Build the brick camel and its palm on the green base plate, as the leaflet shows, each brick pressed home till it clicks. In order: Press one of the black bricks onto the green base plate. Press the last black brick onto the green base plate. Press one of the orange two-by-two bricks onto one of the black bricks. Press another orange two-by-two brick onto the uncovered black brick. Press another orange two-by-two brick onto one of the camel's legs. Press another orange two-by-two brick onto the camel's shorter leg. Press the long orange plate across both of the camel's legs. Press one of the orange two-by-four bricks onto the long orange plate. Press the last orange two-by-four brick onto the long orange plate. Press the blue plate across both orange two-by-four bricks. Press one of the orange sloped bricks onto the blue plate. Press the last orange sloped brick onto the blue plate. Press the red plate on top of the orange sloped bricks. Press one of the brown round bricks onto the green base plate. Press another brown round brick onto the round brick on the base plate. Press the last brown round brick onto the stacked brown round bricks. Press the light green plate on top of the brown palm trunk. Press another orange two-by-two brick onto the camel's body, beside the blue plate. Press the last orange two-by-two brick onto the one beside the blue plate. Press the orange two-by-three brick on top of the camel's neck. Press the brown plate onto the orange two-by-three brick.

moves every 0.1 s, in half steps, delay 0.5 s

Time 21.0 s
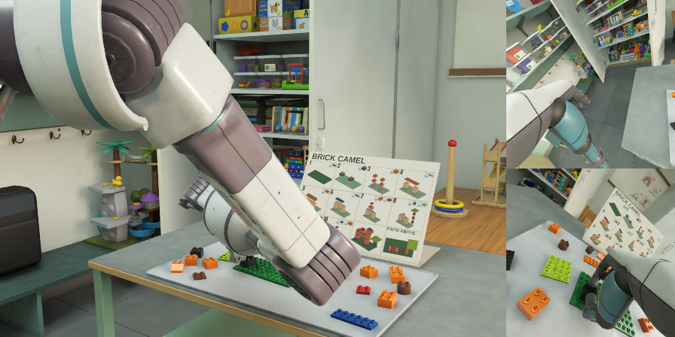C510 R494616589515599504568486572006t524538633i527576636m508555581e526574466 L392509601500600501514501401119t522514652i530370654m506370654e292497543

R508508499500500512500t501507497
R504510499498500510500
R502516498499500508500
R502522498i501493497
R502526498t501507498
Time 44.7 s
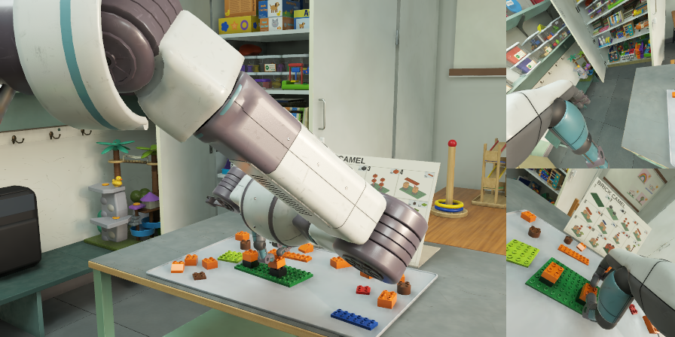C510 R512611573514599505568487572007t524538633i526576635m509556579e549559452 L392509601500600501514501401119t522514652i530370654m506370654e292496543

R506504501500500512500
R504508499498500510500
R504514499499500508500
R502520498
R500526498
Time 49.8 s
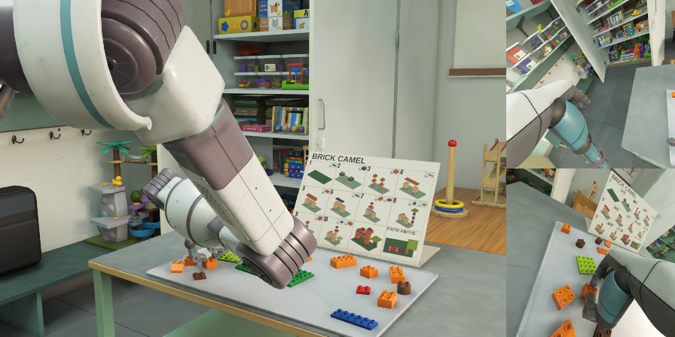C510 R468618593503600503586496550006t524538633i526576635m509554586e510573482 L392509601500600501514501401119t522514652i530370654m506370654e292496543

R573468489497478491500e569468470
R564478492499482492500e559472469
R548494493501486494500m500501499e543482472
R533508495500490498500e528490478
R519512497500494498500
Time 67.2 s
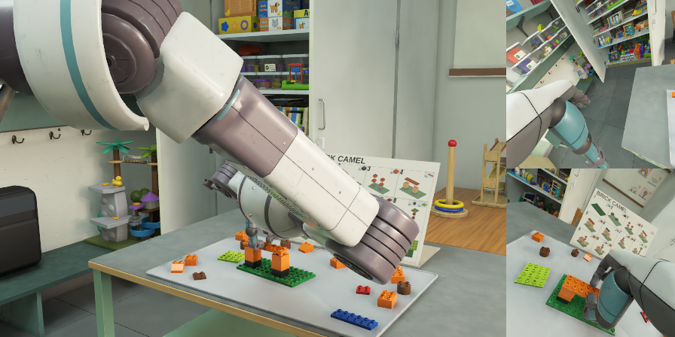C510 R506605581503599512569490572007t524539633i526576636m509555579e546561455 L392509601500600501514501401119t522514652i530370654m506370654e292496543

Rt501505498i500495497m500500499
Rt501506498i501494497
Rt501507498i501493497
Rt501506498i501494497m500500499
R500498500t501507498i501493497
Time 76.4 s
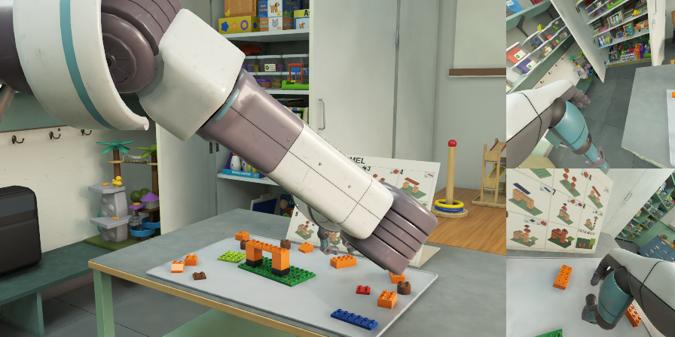C510 R557609573503600502598497520010t524536632i527579634m508555591e552555452 L392509601500600501514501401119t522514652i530370654m506370654e292496543

R535528493498512498500
R514524498
R502514500
hold
hold
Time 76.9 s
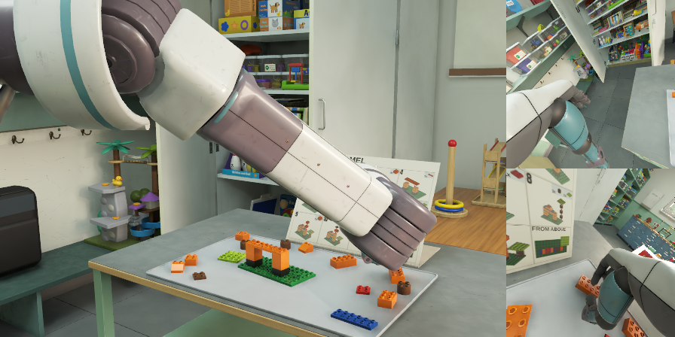C510 R583615569502600501600498491012t524535633i526581636m508555593e552554454 L392509601500600501514501401119t522514652i530370654m506370654e292496543

hold
R500504500500500500500t500501501i500498500
Rt500505501i501495500
hold
Ri500495500
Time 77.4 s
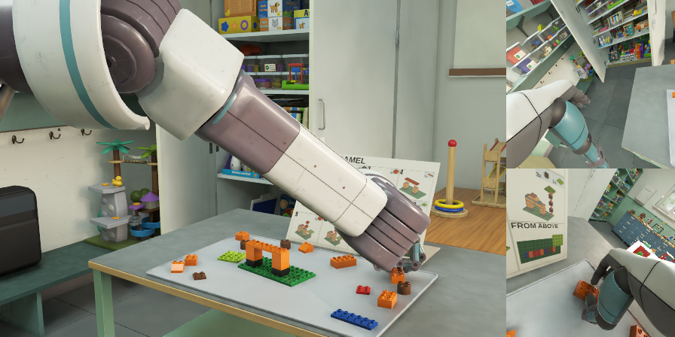C510 R588619568503600500599497486012t524536633i526581636m508555593e550555456 L392509601500600501514501401119t522514652i530370654m506370654e292496543

Rt500500499i500497498m500500499
Rt500502498i500496498m500500496
R498504500
R496498499t500504499m500500496
R492490501500496500500m500500496
R479480503498492500500i500497499
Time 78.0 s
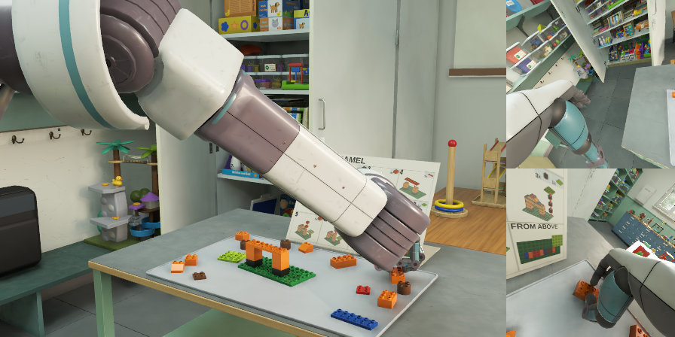C510 R588619568503600500599497485009t524538634i527579636m508555593e550555456 L392509601500600501514501401119t522514652i530370654m506370654e292496543

R461472506498486500500t501503499i501496499m500500497
R432470510498478498500t501504498i501495498m500500496
R411470511496472497500t500503499i500497499e508498487
R399470513496468497500i500496499m501500496e507498493
R399470515496466497500t500504498i501496498m501501497e505498497
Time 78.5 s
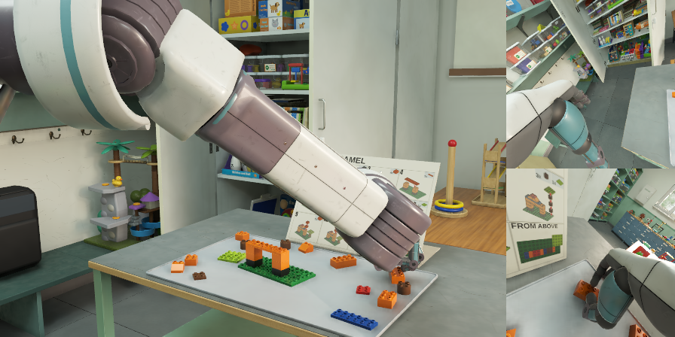C510 R587619568503600500599497486006t524539633i526576635m508555588e551555456 L392509601500600501514501401119t522514652i530370654m506370654e292496543

R397470515496466497500t501505498i501495498m500501497e498500500
R397470515496466497500t501506498i501494497e497500506
R397470513496468497500m500500498e497500508
R397472511496468497500e494502511
R399470513497466495500e494502515
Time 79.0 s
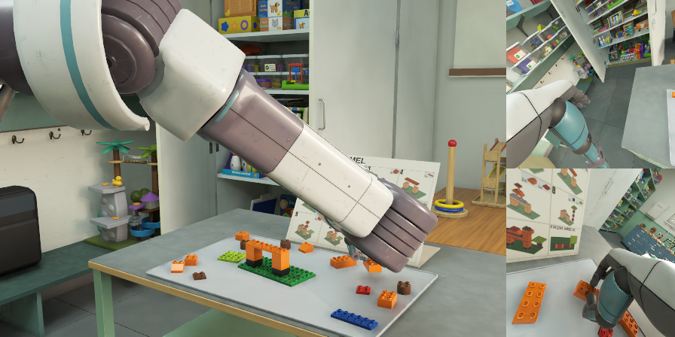C510 R570611570506600499600494506006t524539633i526576635m508555583e552555453 L392509601500600500514501401119t522514652i530370654m506370654e292497543

R399470513497466495500e491502517
R397476513498466498500e489504521
R401474513498468498500e488502523
R411486511498472498500e487504520
R428494509498476498500e487506516
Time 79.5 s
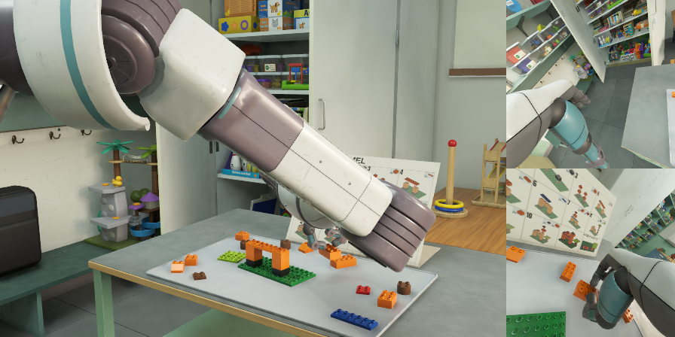C510 R543603573510599498593491535007t524539633i526576635m509556579e552555454 L392509601500600500514500401119t522514652i530370654m506370654e292497543

R448504506500482498500t500505498i501495498e488506510
R465514503500490500500t500503499i500497499e491508505
R484512502500496500500m500500501
Rm500500502
hold
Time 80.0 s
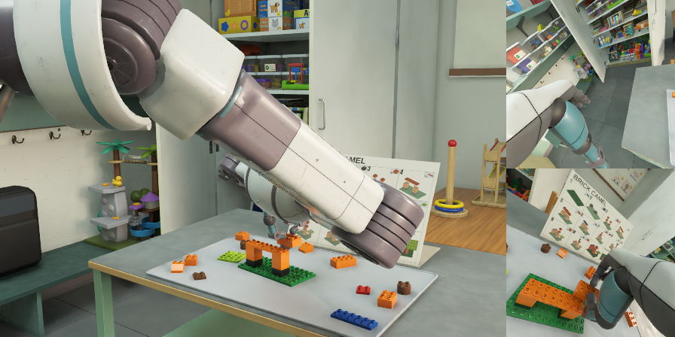C510 R517597576516599500578488562007t524539633i526576635m509556579e548556460 L392509601500600501514501401119t522514652i530370654m506370654e292496543

hold
hold
hold
hold
R500498500
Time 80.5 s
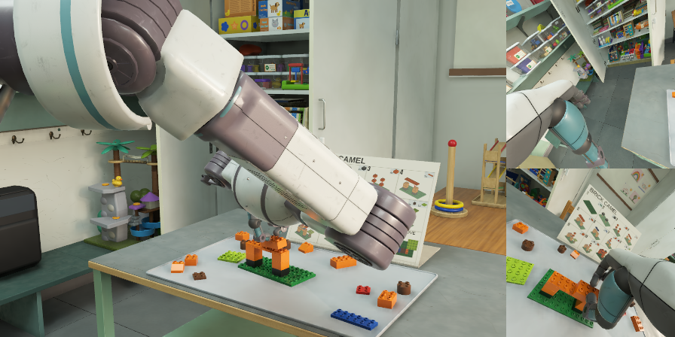C510 R511599576517599501573487567007t524539633i526576636m509555579e547557461 L392509601500600501514501401119t522514652i530370654m506370654e292496543

hold
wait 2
R502504502500498498500
R502506502501496496500
R502506502
R502504500
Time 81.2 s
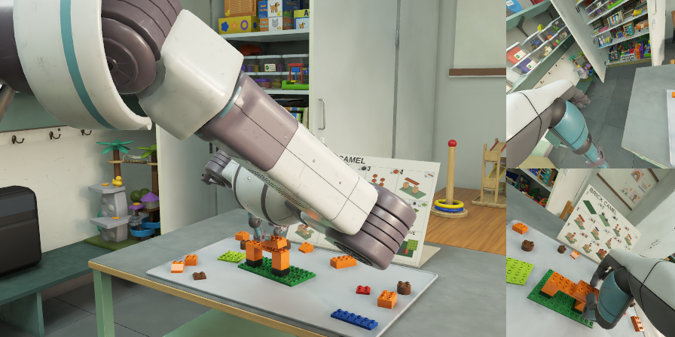C510 R511598576516599501573487567007t524539633i526576636m509556581e547557461 L392509601500600501514501401119t522514652i530370654m506370654e292496543

R504502501
R506502499
hold
R506502499
R504502501502498502500
R504502501503496505500
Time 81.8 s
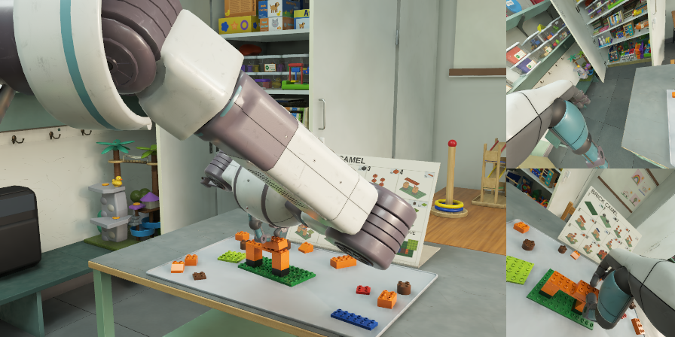C510 R511600577518598502572486568007t524539633i526576636m509556581e547557461 L392509601500600501514501401119t522514652i530370654m506370654e292496543

R502502500503494507500
R502504498503494507500
R502502498503496507500
hold
Ri501496498m500500501
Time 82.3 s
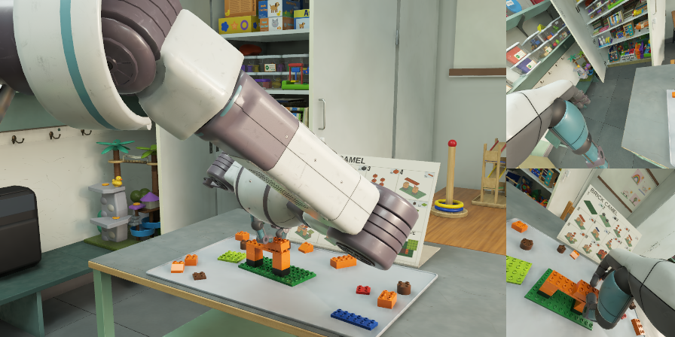C510 R512600577517598503571486569007t524539633i526576636m509556581e548557459 L392509601500600501514501401119t522514652i530370654m506370654e292496543

Rt500502499i501497498
hold
R500502500502500502500
R502504500501500506500
R504504501500500510500
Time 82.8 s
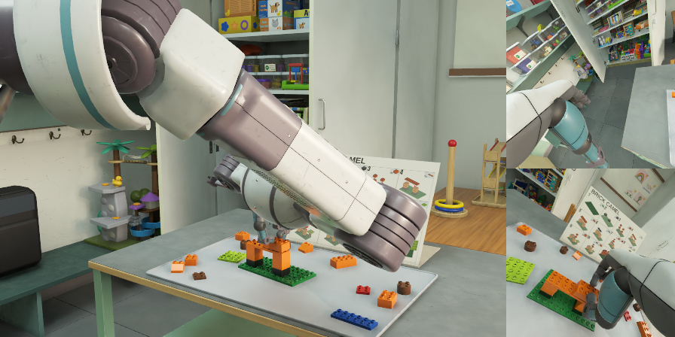C510 R513600577513599505570488571007t524539633i526576636m509556581e550556456 L392509601500600501514501401119t522514652i530370654m506370654e292496543

R504506501498500512500
R502508500497500510500
R502512500497500506500t500503499
R502518500t500504499i500496498m500500499
R500524500m500500498
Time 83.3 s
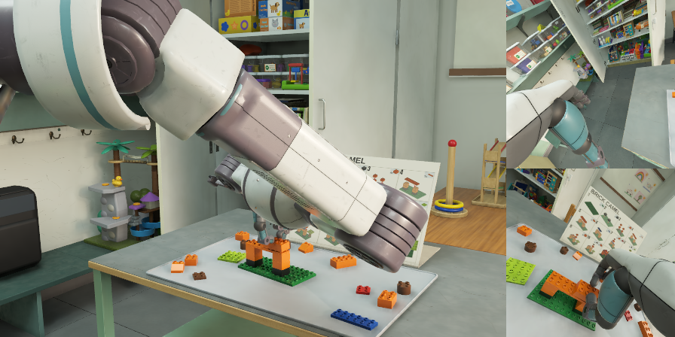C510 R513601577510599506570489570007t524538633i527576635m509556581e550556455 L392509601500600501514501401119t522514652i530370654m506370654e292496543

R500530500500500500500t501505499i501495498
R502536500t501506499i501494499
R502540500t501507499m500500499
R502546498i501493499
hold
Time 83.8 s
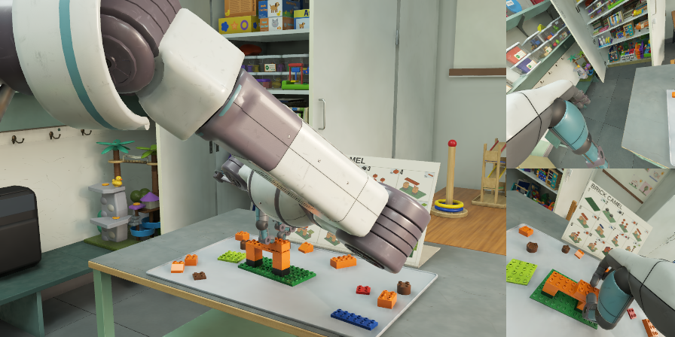C510 R513601577504600504571494570007t524538632i527576634m509556581e550556455 L392509601500600501514501401119t522514652i530370654m506370654e292496543

R502546500
R502546500
hold
R502542500t501505500i501494499e498504498
R502522500t500502500i500498500e502498502
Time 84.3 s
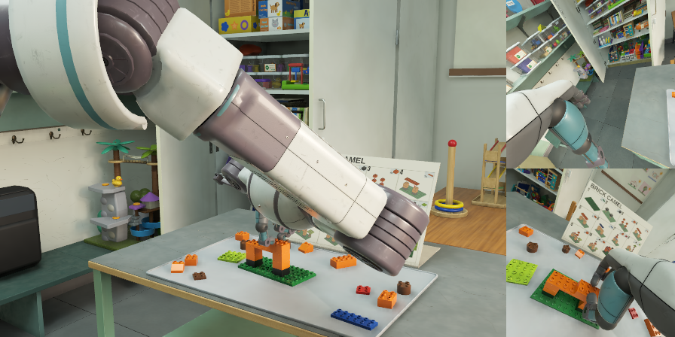C510 R513602577504600506571493570007t524538631i527577633m509556579e550557454 L391509600500600501514501401119t522514652i530370654m506370654e292496543

R500500500t500499500i500500501e505494505
R500494500i500500501
R502488502i500501500
R504480501502496500500i500501500
R510476502504494501500i500501500m500500501
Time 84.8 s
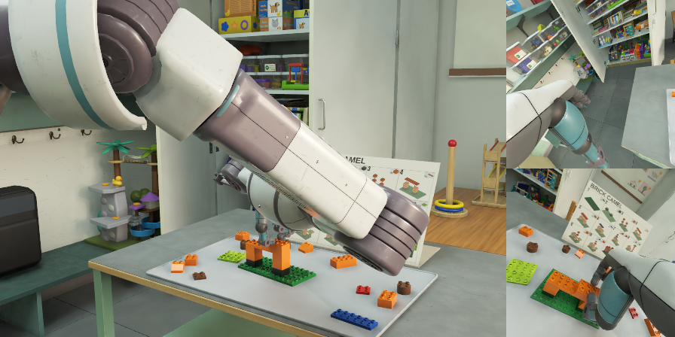C510 R513602577504600506571493570007t524539630i527577633m509556579e550557454 L391509600500600501514501401119t522514652i530370654m506370654e292497543

R521486505502486500500t500499501i499502501m500499506
R535496511500476500500t500499502i499503501m500500507
R546504517500468500500t500498502i499503501m500500507
R552504518500464500500t500499502m499500507
R552506518500462502500i500501501m499499506
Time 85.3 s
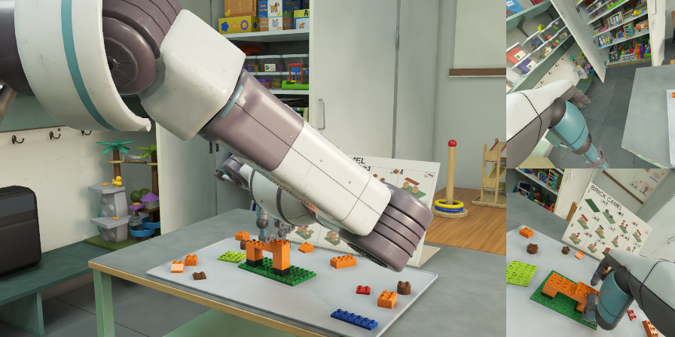C510 R513599577503600506569493572009t524537630i527578633m509556579e552555454 L392508601500600501514501401119t522514652i530370654m506370654e292497543

R554510518500460502500m500499505
R556518519500460500500m500500503e529458480
R556526517500460500500
R554528518500460502500
R554532516500460502500
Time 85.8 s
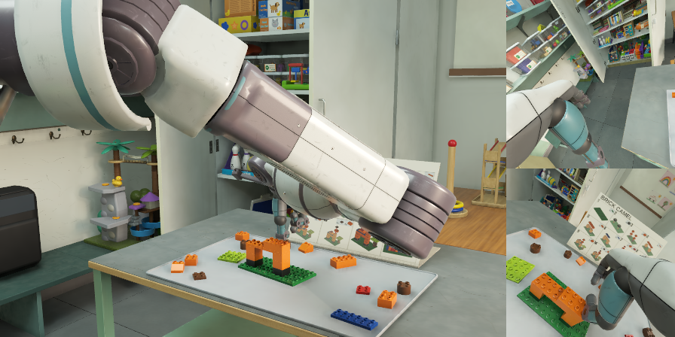C510 R523598581503600506551493586012t524536633i526581635m509555589e558549450 L392509601500600501514501401119t522514652i530370654m506370654e292497543

R554530518500462500500
R556528519500462500500
R554528518500460500500
R554528518500460500500
R554530518500462500500
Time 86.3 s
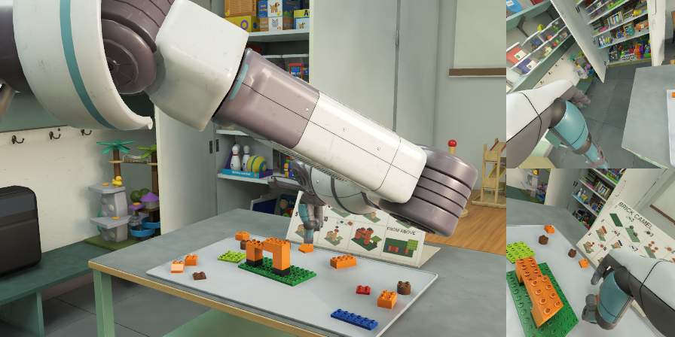C510 R537604586501600505515495599012t524536633i526581635m508554593e565538446 L392509601500600501514501401119t522514652i530370654m506370654e292496543

R552528518500464500500
R542530515500468500500
R533530511500474500500
R519532505500484500500
R510526502
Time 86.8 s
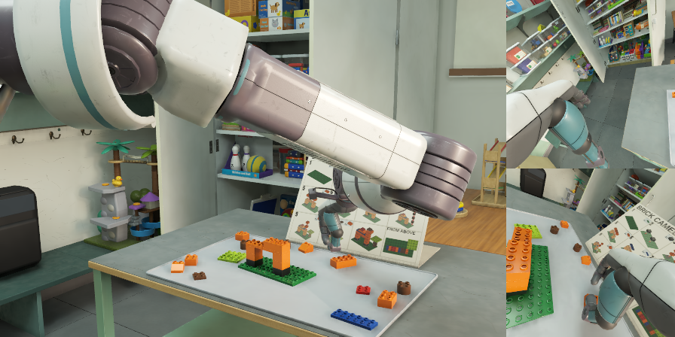C510 R550610591500600505484495599012t524536633i526581635m508554593e566535450 L392509601500600501514501401119t522514652i530370654m506370654e292496543

R500518500
hold
hold
hold
Rt500501500i500498500
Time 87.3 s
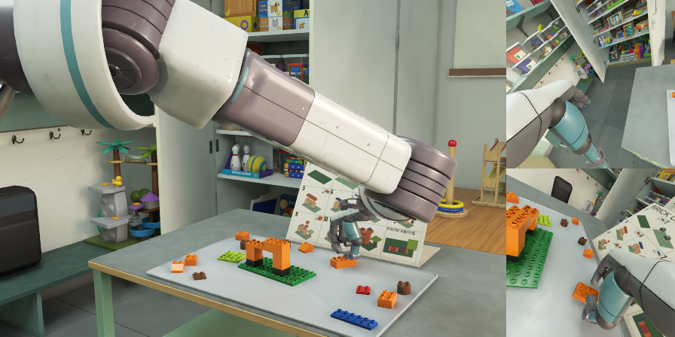C510 R559618594498600505463495593012t524536633i526581635m508554593e561538459 L392509601500600501514501401119t522514652i530370654m506370654e292496543

Rt500504500i500495500
hold
Ri500495500
Rt500499499i500499499
Rt501502498i501496498m500500498
Rt501505497i501494497m500499496
Rt501504498i501496498
